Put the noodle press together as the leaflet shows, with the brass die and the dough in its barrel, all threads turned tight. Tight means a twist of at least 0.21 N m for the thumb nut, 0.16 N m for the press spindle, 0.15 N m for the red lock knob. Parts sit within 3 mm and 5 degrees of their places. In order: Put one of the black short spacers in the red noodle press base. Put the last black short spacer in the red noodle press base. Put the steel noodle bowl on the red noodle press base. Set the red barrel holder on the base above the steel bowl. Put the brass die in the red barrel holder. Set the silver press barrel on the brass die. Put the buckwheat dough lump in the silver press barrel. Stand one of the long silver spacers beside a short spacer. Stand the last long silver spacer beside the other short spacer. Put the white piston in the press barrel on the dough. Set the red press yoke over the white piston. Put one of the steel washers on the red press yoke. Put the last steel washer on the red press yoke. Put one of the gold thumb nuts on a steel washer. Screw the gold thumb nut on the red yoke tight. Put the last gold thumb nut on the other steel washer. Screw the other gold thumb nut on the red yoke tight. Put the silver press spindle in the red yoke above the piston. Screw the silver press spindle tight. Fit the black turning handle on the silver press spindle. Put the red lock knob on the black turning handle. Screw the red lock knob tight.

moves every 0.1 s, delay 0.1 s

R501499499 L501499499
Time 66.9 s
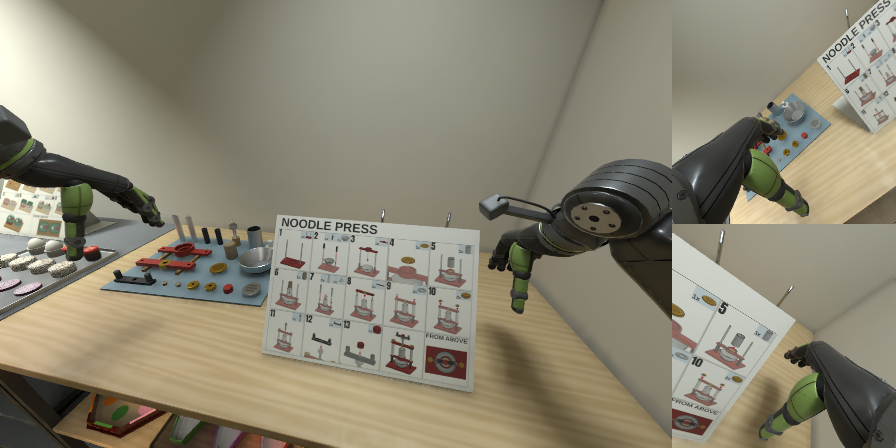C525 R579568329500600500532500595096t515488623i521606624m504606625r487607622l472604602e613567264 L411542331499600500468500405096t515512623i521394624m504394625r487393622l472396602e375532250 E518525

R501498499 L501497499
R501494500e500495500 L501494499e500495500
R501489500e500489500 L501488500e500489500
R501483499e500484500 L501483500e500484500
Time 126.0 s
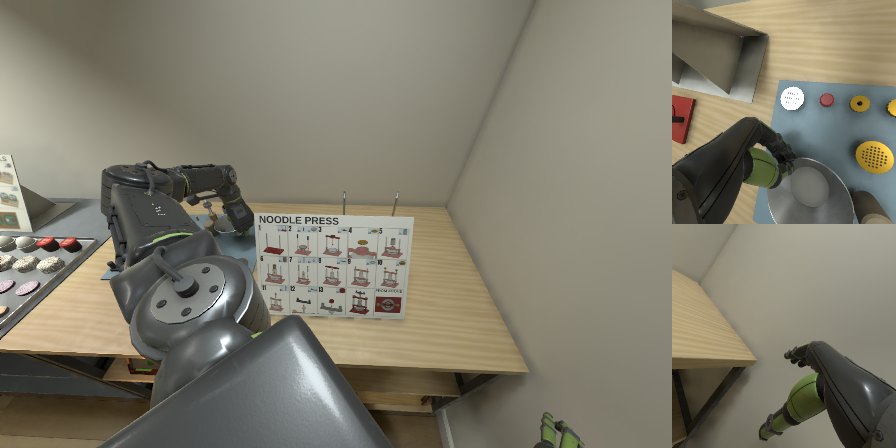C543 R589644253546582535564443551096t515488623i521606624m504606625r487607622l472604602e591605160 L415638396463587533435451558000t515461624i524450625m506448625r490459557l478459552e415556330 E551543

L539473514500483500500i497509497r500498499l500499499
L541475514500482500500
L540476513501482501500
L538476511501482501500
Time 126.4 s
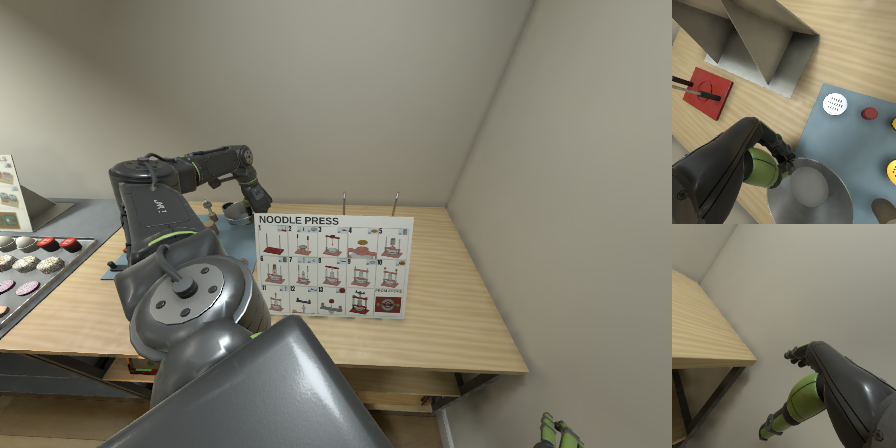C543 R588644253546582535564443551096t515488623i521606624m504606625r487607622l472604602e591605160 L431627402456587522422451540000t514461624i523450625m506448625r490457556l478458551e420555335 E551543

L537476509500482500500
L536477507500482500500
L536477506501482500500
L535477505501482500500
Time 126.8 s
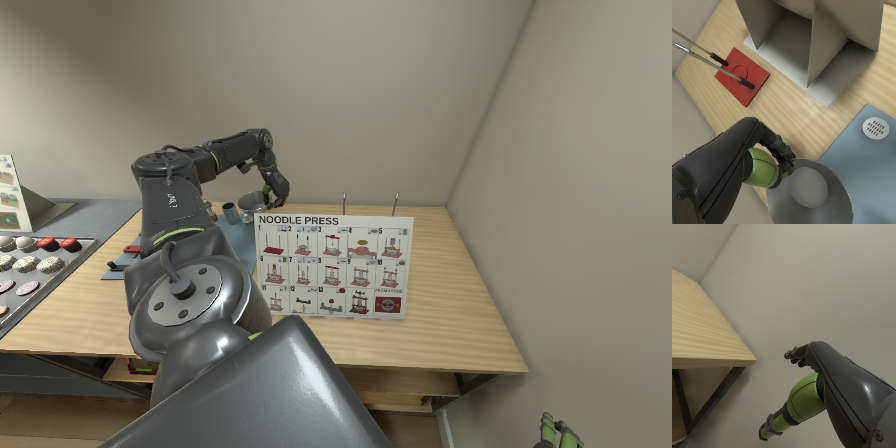C543 R588644253545582535564443551096t515488623i521606624m504606625r487607622l472604602e591605160 L448616406451587508414451514000t514461624i523450625m506448625r490457556l478458551e426554340 E551543

L534478504500482500500
L533478504500482500500
L533478504501482500500
L533478503501483501500
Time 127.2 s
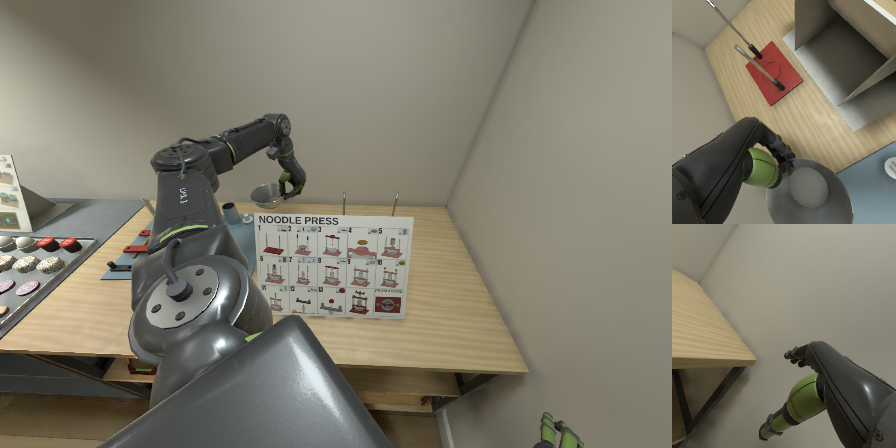C543 R588644253545582535564443551096t515488623i521606624m504606625r487607622l472604602e591605160 L461608407451587496413451493000t514461624i523450625m506448625r490457556l478458551e434552344 E551543

L533477503500483501500
L534477504500482500500
L533478503501482500500
L533478503501482500500
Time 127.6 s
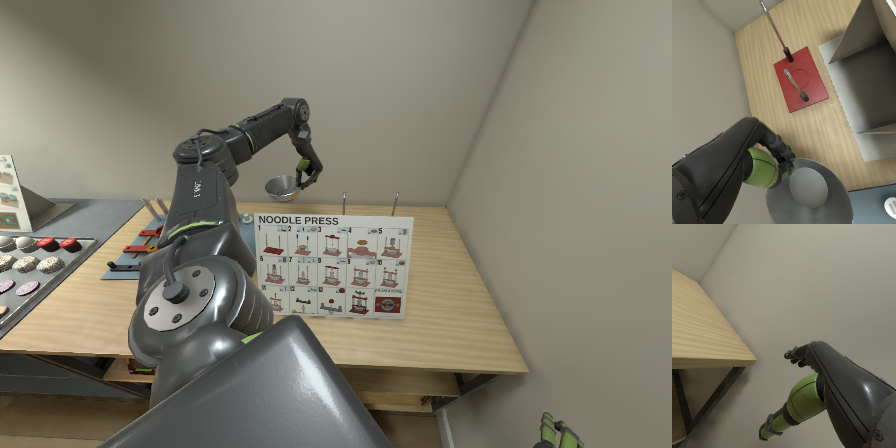C543 R588644253545582535564443551096t515488623i521606624m504606625r487607622l472604602e591605160 L476599409453587483418450471000t514461624i523450625m506448625r490457556l478458551e443550348 E551543

L532478503500482500500e527488508
L532478503500482500500
L531479502501483500500
L531483501501483500500i498510495m500506497
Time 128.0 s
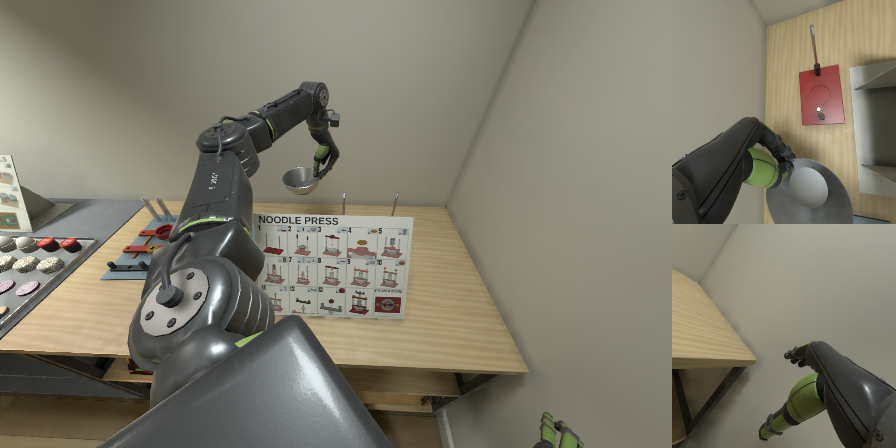C543 R588644253545582535564443551096t515488623i521606624m504606625r487607622l472604602e590606160 L492589410460587471431451447000t514461624i523450625m506448625r490457556l478458551e454545351 E551543

L530485501501482500500
L528488500500482500500
L528491499500483500500
L527495497501483501500
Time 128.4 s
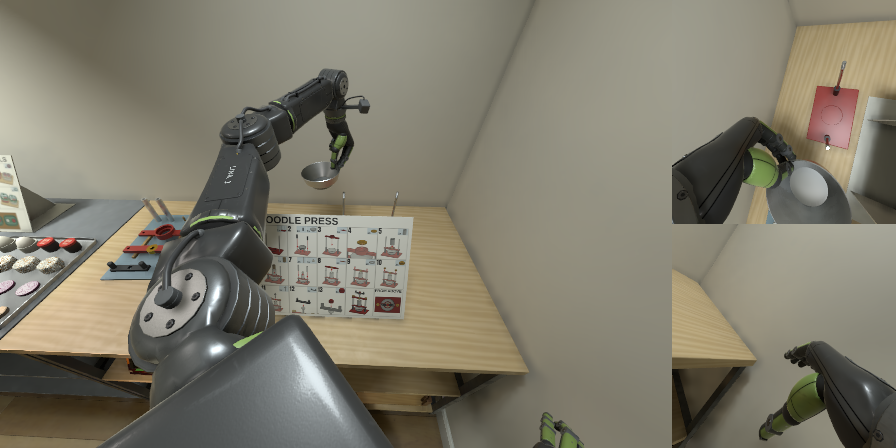C543 R588644253545582535564443551096t515488623i521606624m504606625r487607622l472604602e590606160 L505584411470587461447451431000t514461624i525451624m506448625r490457556l478458551e465542352 E551543

L525497496501482501500
L524498496500482500500
L524500496500482499500
L524501496500482500500
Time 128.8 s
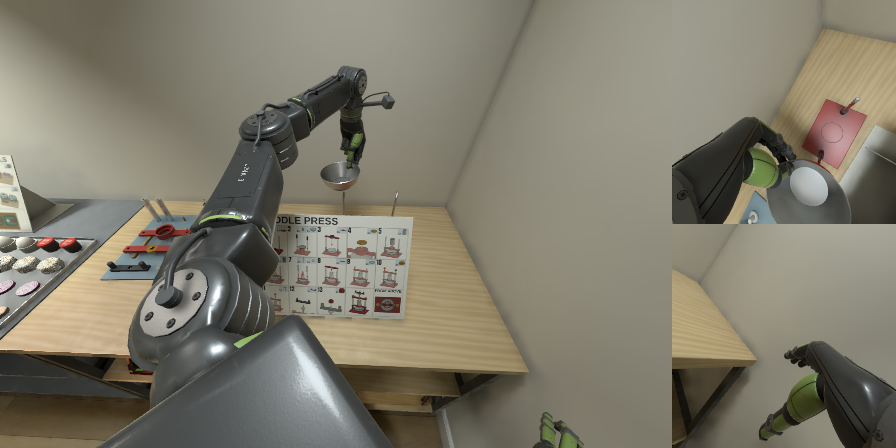C543 R588644253545582535564443551096t515488623i521606624m504606625r487607622l472604602e590606160 L515584410479587455466451420000t514461624i525451624m506448625r490457556l478458551e472542352 E551543

L523503496500483500500e518497497
L520508495501483500500
L516514496501482500500t504482493m499506497
L512522497500482500500
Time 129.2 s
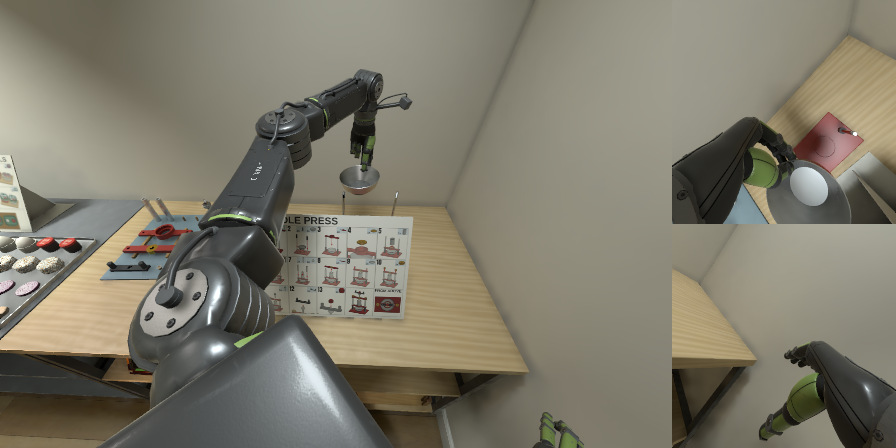C543 R588644253545582535564443551096t515488623i521606624m504606625r487607622l472604602e590606160 L525587408492588452488452413000t514461624i525451624m506448625r490457556l478458551e478542352 E551543

L507530498500482499500
L502538498500483499500
L497545499500483500500
L494549499500484500500
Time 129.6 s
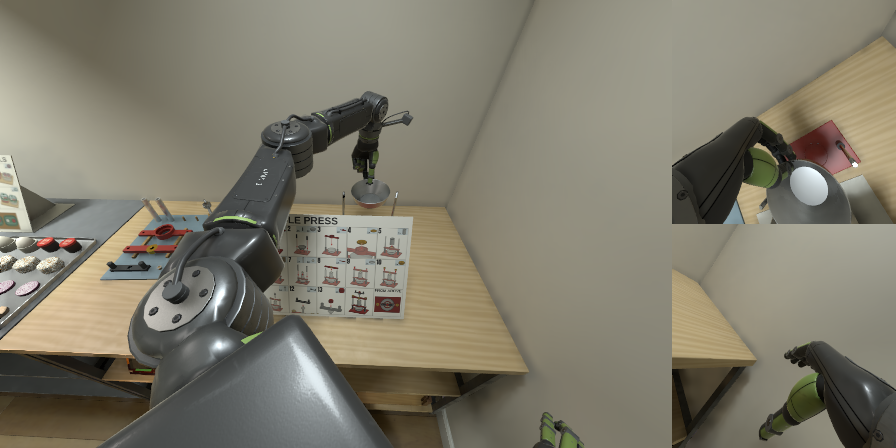C543 R588644253545582535564443551096t515488623i521606624m504606625r487607622l472604602e590606160 L528602408505587452511452413000t514461624i525451624m506448625r490457556l478458551e477549352 E551543

L492550499501484500500
L492550499501485500500e498519500
L492549499500486499500e503519500
L492547499500486499500
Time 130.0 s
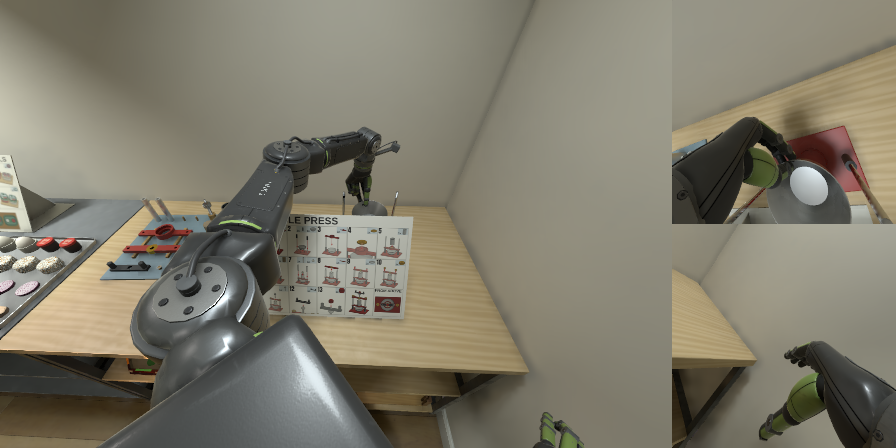C543 R588644253545582535564443551096t515488623i521606624m504606625r487607622l472604602e590605160 L525625409516588455532452418000t514461624i525451624m506448625r490457556l478458551e476558352 E551543

L493543499501488500500
L496533499501492500500
L498522499500496500500t505482493i496510496
L499510499500498500500
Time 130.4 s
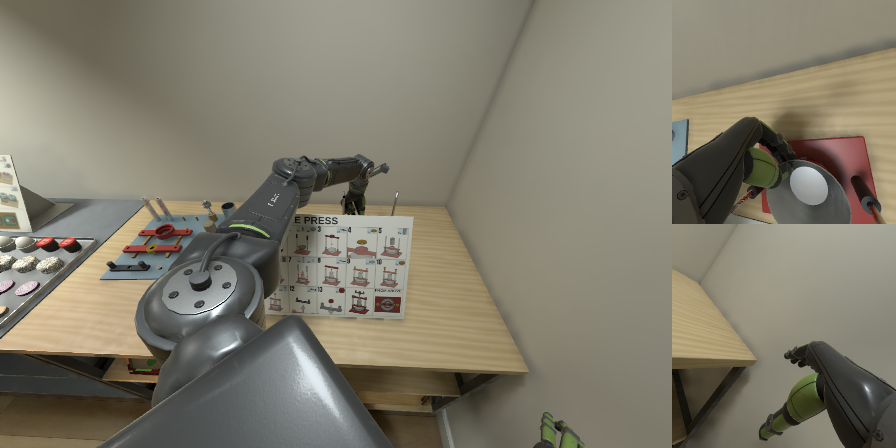C543 R588644253545582535564443551096t515488623i521606624m504606625r487607622l472604602e590605160 L523642409523588458544452424000t514461624i525451624m506448625r490457556l478458551e478566351 E551543

hold
hold
hold
hold
L499498498
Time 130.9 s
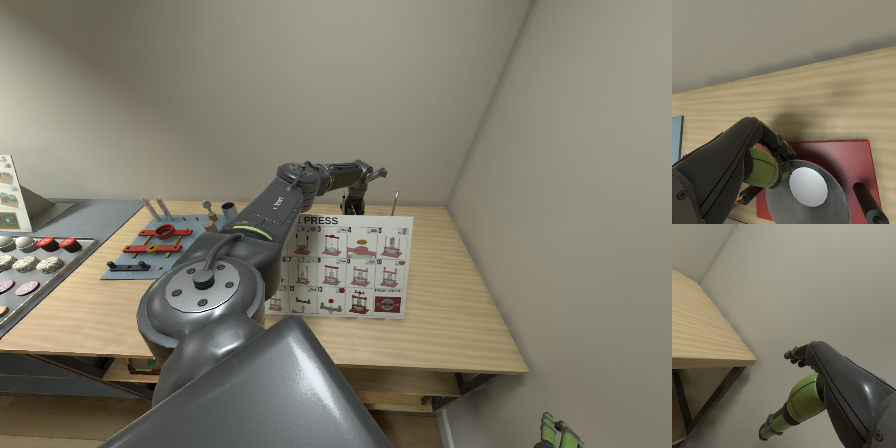C543 R588644253545582535564443551096t515488623i521606624m504606625r487607622l472604602e590605160 L523644409523588458544452424000t515461624i525451625m506448625r490457556l478458551e479567351 E551543

L499497498
L499497498
Li495511495
hold
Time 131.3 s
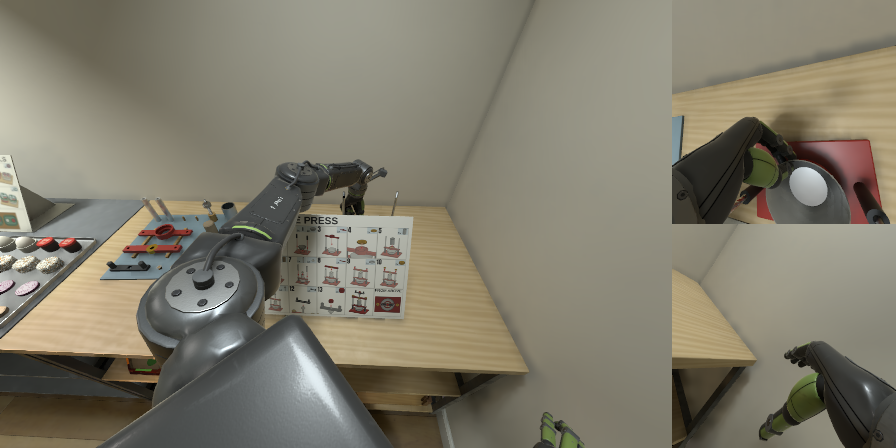C543 R588644253545582535564443551096t515488623i521606624m504606625r487607622l472604602e590606160 L523644409523588458544452424000t515462624i525451625m506448625r490457556l478458551e478567351 E551543

hold
L499499500498500500500
L499500502495500501500
L499500502494500502500
